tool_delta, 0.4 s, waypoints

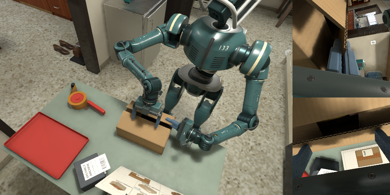R 36 731 430, -10 96 -26, 92 -1 -39, 110. L 154 761 452, -79 13 60, 19 -88 44, 3. Base. Camera 893, 4 79 62, 100 -6 0

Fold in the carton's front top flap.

R521500531500501500500 L494521502512500544497 B500500500
